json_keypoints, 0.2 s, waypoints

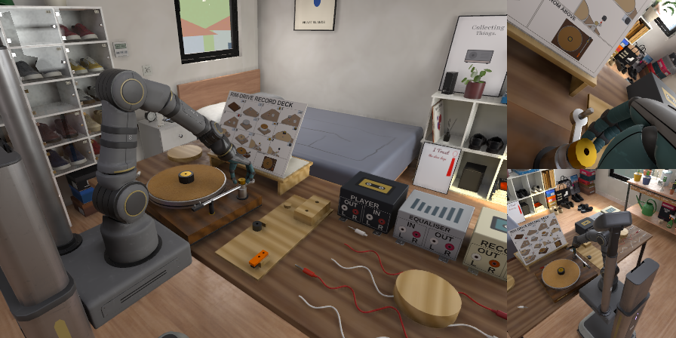R 469 -15 906, -5 0 -100, 90 -44 -4, 30, tips 12 18 104, 18 60 105, 3 60 105. Base. Camera -203 -683 1417, 66 60 -44, 66 -75 -2
{"arm": {"points": [474.4, -14.8, 1026.1, 446.6, -3.8, 907.2, 491.0, -25.8, 905.2], "thumb": [12.5, 17.9, 104.3], "index": [17.9, 60.2, 105.1], "middle": [3.4, 60.0, 105.1]}, "base": [0.0, 0.0, 0.000]}

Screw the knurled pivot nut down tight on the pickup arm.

{"arm": {"points": [474.6, -14.4, 1026.7, 444.9, -11.5, 907.9, 494.4, -17.7, 905.8], "thumb": [12.7, 18.0, 104.3], "index": [17.8, 60.7, 104.9], "middle": [3.4, 60.5, 105.0]}, "base": [-0.1, 0.1, 0.000]}
